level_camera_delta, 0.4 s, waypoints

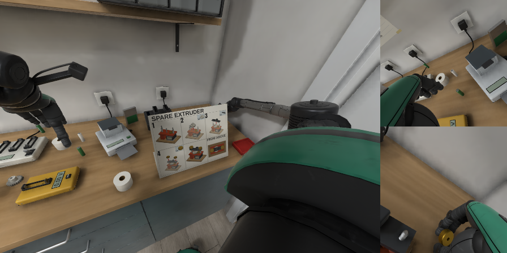R 191 460 698, -12 99 9, -39 -13 91, 10, tips 15 35 124, 23 60 125, 6 60 125, -10 41 62, -22 39 56. L -342 251 275, 0 100 0, 69 0 -73, 96, tips 15 12 123, 21 -106 124, 4 -106 125, -13 -107 122, -28 -104 102. Base. Head -44 33. Camera 476, 4 61 79, 100 -7 0

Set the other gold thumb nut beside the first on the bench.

R501499500508500503501t500499500i500500500m500499500r500500501l501500501 L500500500 B500500500
